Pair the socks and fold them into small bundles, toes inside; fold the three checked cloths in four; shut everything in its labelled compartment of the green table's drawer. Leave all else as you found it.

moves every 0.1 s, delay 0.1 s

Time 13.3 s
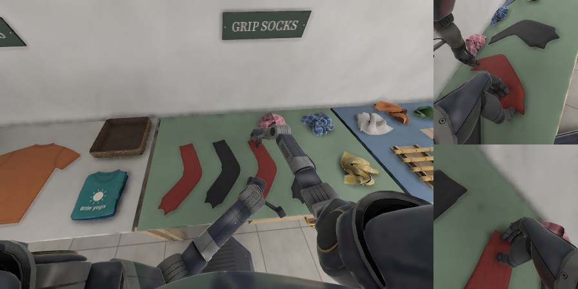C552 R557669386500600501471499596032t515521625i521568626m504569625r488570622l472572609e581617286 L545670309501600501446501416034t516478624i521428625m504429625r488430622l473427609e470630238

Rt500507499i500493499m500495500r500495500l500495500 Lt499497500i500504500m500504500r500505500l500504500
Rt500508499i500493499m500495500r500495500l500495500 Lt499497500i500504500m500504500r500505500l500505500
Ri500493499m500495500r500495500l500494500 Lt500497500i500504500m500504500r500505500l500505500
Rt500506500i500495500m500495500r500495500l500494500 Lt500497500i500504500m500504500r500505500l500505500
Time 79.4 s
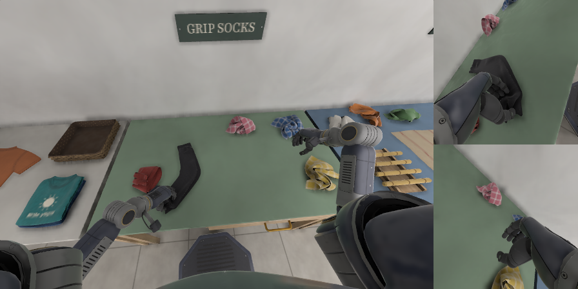C552 R590628345500600500480500598033t515523624i521571625m504571625r488571622l472574609e591621258 L445670300500600501448501415037t515480624i521429625m504428625r488427622l473424609e397609209

L501503501t500496500i500505500m500504500r500506500l500505500
L500504501t500496500i501505500m500505500r500506500l500505500
L500504500t500496500i501505500r500506500l500505500
L500503500t500496500i500505500m500504501r500506500l500505500
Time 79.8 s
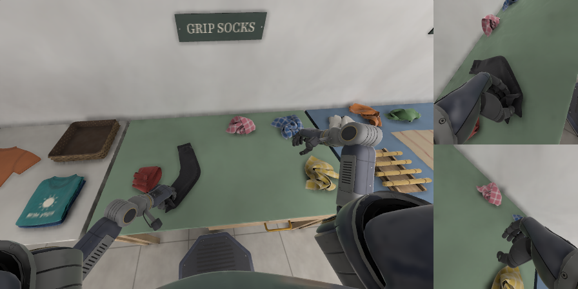C552 R590628345500600500480500598033t515523624i521571625m504571625r488571622l472574609e591621258 L445670301501600501448501415026t515475624i521435625m504434625r488434622l473430609e398610209

L500503500t500495500i500505500m500504501r500506500l500505500
L500504500t500495500i500505500m500504500r500506500l500505500
L500504500t500495500i500505500m500505500r500506500l500505500
L500504500t500495500i500505500m500504500r500506500l500505500
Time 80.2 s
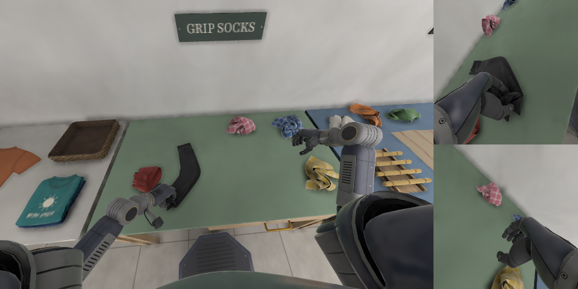C552 R590628345500600500480500598033t515523624i521571625m504571625r488571622l472574609e590621258 L446669302501600501448501415015t515470625i521441625m504440625r488441622l473436609e398611210

L500504500t500495500i500505500m500504501r500506500l500505500
L500504500t500494500i500505500m500504501r500506500l500505500
L500504500t500494500i500505500m500504501r500506499l500505500
L500504500t500493499i500506499m500505500r500505499l500505500
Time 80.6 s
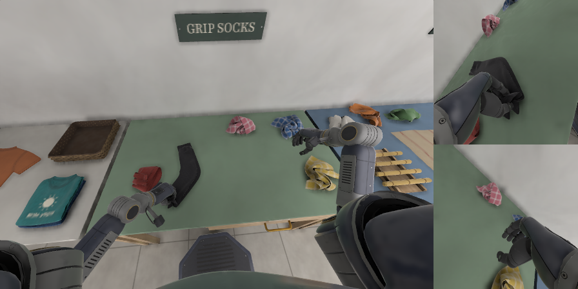C552 R590628345500600500480500598033t515523624i521571625m504571625r488571622l472574609e590621258 L447669304500600501448501415006t515466625i521446626m504445625r487449622l472442609e399612212

L500504500t500496499i500506499m500505500l500505500
L500504500i500506499m500505500l500505500
Li500501500m500505500l500505500
Lt501481494i499507497m500503498
